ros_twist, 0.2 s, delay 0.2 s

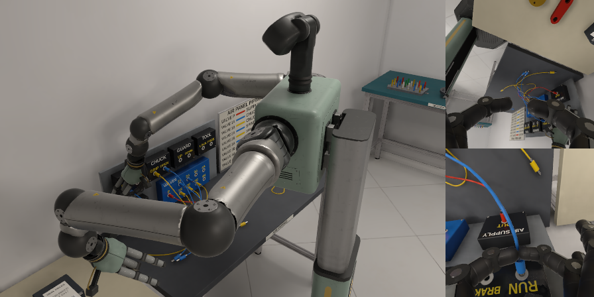R 626 101 219, 25 -5 -97, 33 94 3, 0, tips 0 -10 129, 23 78 145, 0 6 131, -23 78 145. L 346 497 329, 5 -56 -83, 99 10 -1, 17, tips 0 18 129, 23 -103 129, 0 -16 131, -23 -103 129. Base. Camera -224 1082 1077, 38 -79 -47, -90 -43 -2

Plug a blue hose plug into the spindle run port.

right_twist: {linear: {x: 0.018, y: -0.010, z: 0.003}, angular: {x: 0.00, y: 0.00, z: 0.00}}
right_gripper: {position: 0.000}
right_thumb: {thumb_x: 0.000, thumb_y: 0.000, thumb_z: 0.000}
right_index: {index_x: 0.000, index_y: 0.000, index_z: 0.000}
right_middle: {middle_x: 0.000, middle_y: -0.005, middle_z: -0.003}
right_ring: {ring_x: 0.000, ring_y: 0.000, ring_z: 0.000}
left_twist: {linear: {x: 0.000, y: 0.000, z: 0.000}, angular: {x: 0.00, y: 0.00, z: 0.00}}
left_gripper: {position: 0.017}
left_thumb: {thumb_x: 0.000, thumb_y: 0.000, thumb_z: 0.000}
left_index: {index_x: 0.000, index_y: 0.000, index_z: 0.000}
left_middle: {middle_x: 0.000, middle_y: 0.000, middle_z: 0.000}
left_ring: {ring_x: 0.000, ring_y: 0.000, ring_z: 0.000}
cmd_vel: {linear: {x: 0.000, y: 0.000}, angular: {z: 0.00}}
